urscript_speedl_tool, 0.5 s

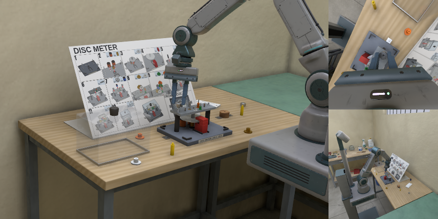R 77 502 1641, -5 98 -21, -97 0 23, 24. Base. Camera 631, 2 31 95, 100 -5 0

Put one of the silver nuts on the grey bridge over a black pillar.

speedl(in_tool([-0.005, -0.001, 0.017, 0.00, 0.00, 0.00]), a=5)
rq_move(209)
set_base([0.000, 0.000, 0.000])
